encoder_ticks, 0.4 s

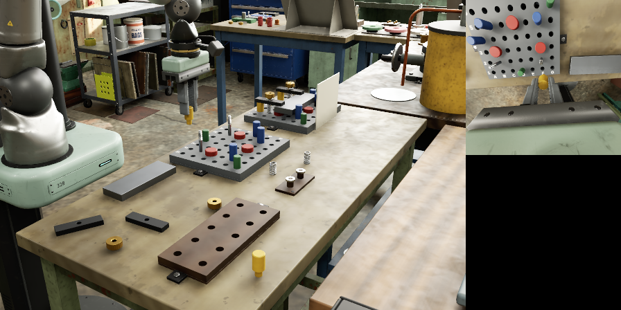R joints -1 5 29 123 -3 52 32, 368 181 124, 0 0 -100, 0 -100 0, 19. Torso joints 462. Base. Camera 1055 -666 483, -51 76 -40, 83 55 -2
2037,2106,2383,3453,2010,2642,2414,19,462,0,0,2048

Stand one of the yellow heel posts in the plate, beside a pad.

2015,2170,2376,3500,1963,2539,2464,0,462,0,0,2048
